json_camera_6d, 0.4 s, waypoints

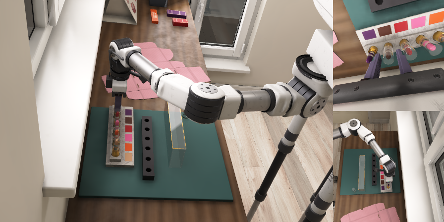R -173 -25 1296, -14 77 63, 8 64 -77, 36. Base. Camera 1723, 13 -76 -63
{"arm": {"position": [-0.173, -0.025, 1.296], "rotation": [0.986, 0.061, 0.154, 0.080, 0.639, -0.765], "gripper": 0.036}, "base": [0.000, 0.000, 0.000]}

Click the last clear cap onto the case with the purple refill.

{"arm": {"position": [-0.160, -0.061, 1.269], "rotation": [0.986, 0.061, 0.154, 0.080, 0.639, -0.765], "gripper": 0.036}, "base": [0.000, 0.000, 0.000]}
